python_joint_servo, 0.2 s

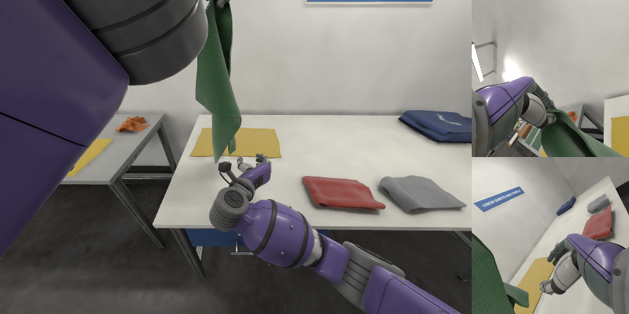R joints 65 15 -64 109 -39 -103 155, 571 -46 950, 94 20 -27, 20 -98 -3, 44, tips 15 17 124, 21 76 126, 4 76 125, -12 76 122. L joints 150 -17 -83 22 36 -99 55, 660 36 1328, 29 44 -85, -72 -49 -49, 1, tips 13 -39 124, 21 -54 126, 4 -56 125, -12 -48 120. Torso joints 398. Base. Head 0 40. Camera 182 0 1287, 76 0 -65, 0 -100 0
right.servo_j([1.134, 0.254, -1.117, 1.908, -0.677, -1.800, 2.700])
right.gripper.move(0.044)
right.move_thumb(0.015, 0.017, 0.124)
right.move_index(0.021, 0.076, 0.126)
right.move_middle(0.004, 0.076, 0.125)
right.move_ring(-0.012, 0.076, 0.122)
left.servo_j([2.616, -0.304, -1.446, 0.385, 0.622, -1.722, 0.952])
left.gripper.move(0.001)
left.move_thumb(0.013, -0.039, 0.124)
left.move_index(0.021, -0.054, 0.126)
left.move_middle(0.004, -0.056, 0.125)
left.move_ring(-0.012, -0.048, 0.120)
torso.move(0.398)
base.move(0.000, 0.000, 0.000)
head.move(0.001, 0.701)

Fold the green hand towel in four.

right.servo_j([1.093, 0.134, -1.082, 1.791, -0.799, -1.825, 2.687])
right.move_thumb(0.015, 0.018, 0.124)
right.move_index(0.021, 0.077, 0.125)
right.move_ring(-0.013, 0.077, 0.122)
left.servo_j([2.614, -0.300, -1.446, 0.394, 0.622, -1.725, 0.955])
left.gripper.move(0.000)
left.move_thumb(0.017, -0.059, 0.116)
left.move_index(0.020, -0.043, 0.121)
left.move_middle(0.005, -0.049, 0.122)
